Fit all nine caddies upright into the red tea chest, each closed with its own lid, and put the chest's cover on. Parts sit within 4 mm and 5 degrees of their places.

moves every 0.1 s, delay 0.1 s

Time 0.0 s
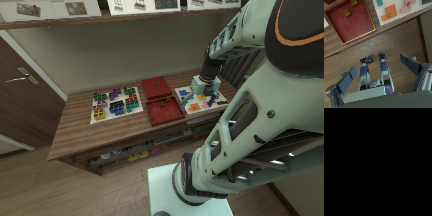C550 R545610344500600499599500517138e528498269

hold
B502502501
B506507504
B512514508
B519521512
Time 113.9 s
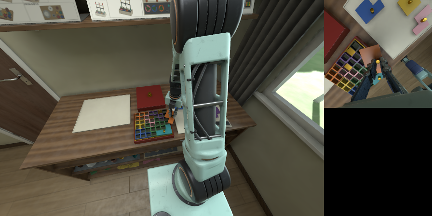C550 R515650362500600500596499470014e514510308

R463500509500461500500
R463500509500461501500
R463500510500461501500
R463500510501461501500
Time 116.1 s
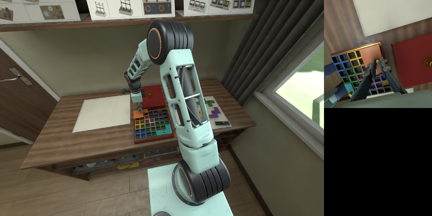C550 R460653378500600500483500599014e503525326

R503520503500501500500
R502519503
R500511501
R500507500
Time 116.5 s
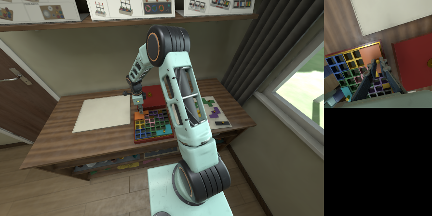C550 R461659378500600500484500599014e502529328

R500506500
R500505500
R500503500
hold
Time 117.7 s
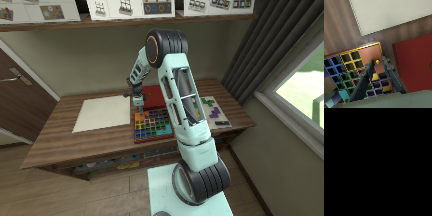C550 R461662378500600500484500599029e501530330

R503479501
R518476505500502500500
R535480511500505500500
R549491516500507500500
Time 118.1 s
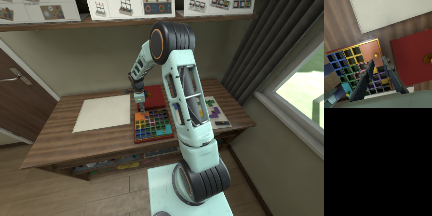C549 R466654380500600501486499599029e504526327

R556500519500508500500e523497503
R559505520499509500500
R559506520500509500500
R560506520500508499500
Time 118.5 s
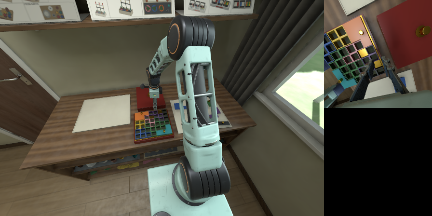C549 R491654388500600500499500600029e515524328

R559505519500508499500
R560505519500509500500
R559505519500509500500
R560505520500509499500
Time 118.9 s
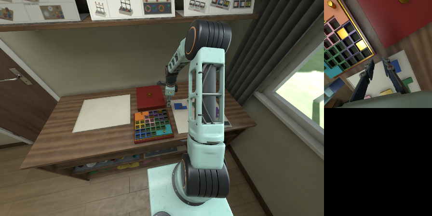C549 R517656396499600500512500599029e527526331

R559505520500508499500
R559505520501508500500
R559505519501509500500
R559505519500509499500
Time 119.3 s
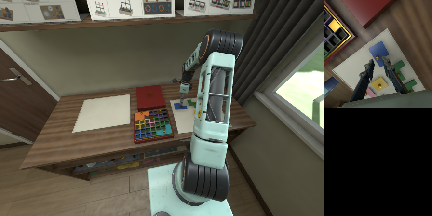C550 R543658404499600500524500597029e539532335

R558506519500508499500
R551507517501507500500
R542507514501506500500
R526508509500504499500
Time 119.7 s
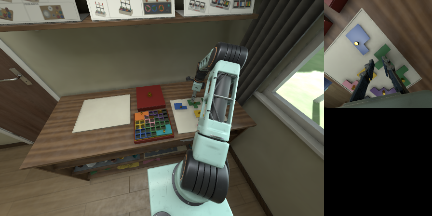C550 R567661412499600500536501593029e550542339

R515509505500502499500
R506506502
hold
hold
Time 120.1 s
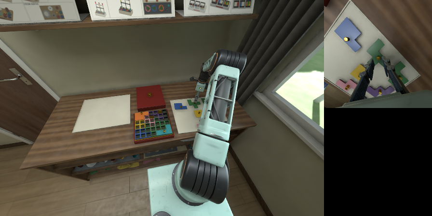C550 R572664414500600499538501592029e554548341

hold
hold
R500507501
R501514502
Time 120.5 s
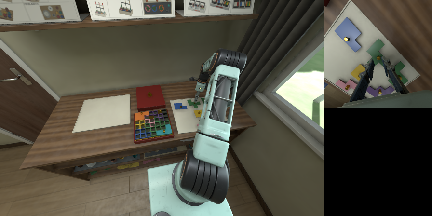C549 R572664414500600500538500592029e554547341

R501517502
R500516501
R500511500
R500506500
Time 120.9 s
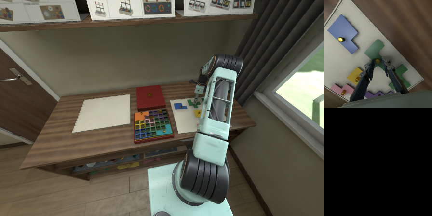C550 R573671414500600499538501593029e555552343

R500502500
hold
hold
R500500500501500500471
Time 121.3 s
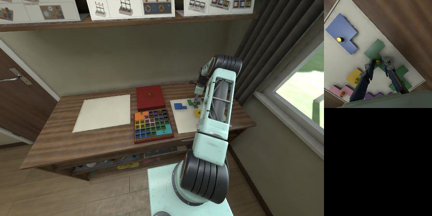C550 R573672414500600500538500593029e555553344

hold
hold
hold
hold
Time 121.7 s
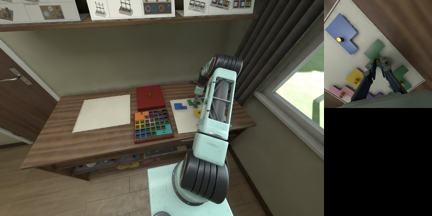C550 R573672414500600501538499593014e555552343

hold
hold
hold
R500488500
R500475500
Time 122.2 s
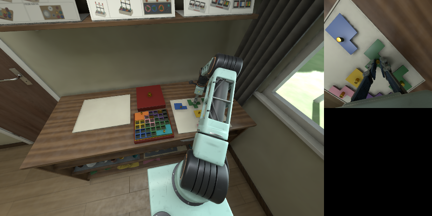C550 R573672414500600501538499593014e555552343

R500463499
R498459498
R487461490
R474469480499499500500
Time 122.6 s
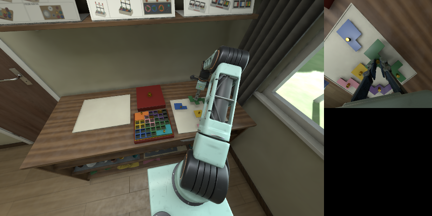C550 R572658414500600501538499592014e554544339

R462483470
R454495464
R450501461
R450501460499499501500
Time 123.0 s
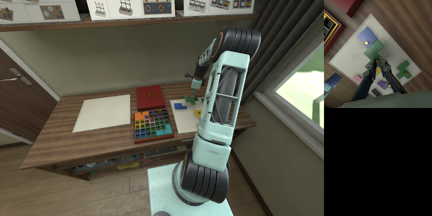C550 R557649402501600501537499593014e545528330

R450501460
R449500459
R449500460499499500500
R450500461
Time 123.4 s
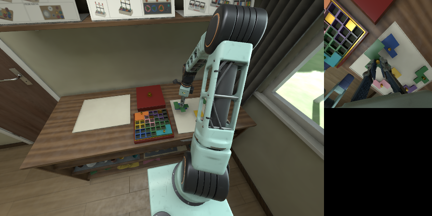C550 R534649384500600501536499593014e535518321

R450501460
R451501461500499501500
R455502465
R464504471
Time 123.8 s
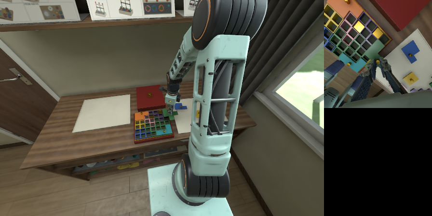C550 R512650367501600501535499594014e525511312

R476507481
R486508489
R494505496
R499502499
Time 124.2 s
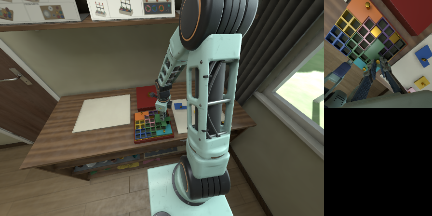C549 R501652358500600501535499594014e519510310

hold
hold
hold
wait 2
R499510500
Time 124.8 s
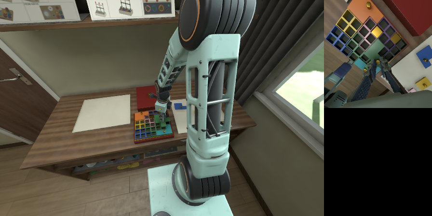C550 R501653358500600501535499594014e519510310

R498520499
R498519499
R499512499
R501507500
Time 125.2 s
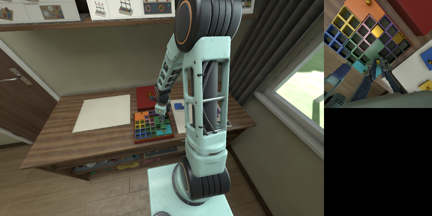C550 R500659358500600501535499594014e518513315

R501506500
R501504500
R501503500
hold
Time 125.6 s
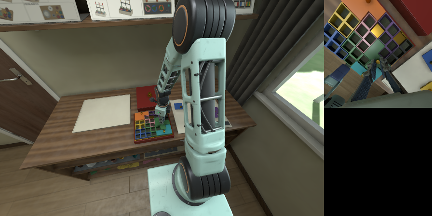C549 R500661358500600501535499594014e517515317

hold
R501503500500500500515
hold
hold
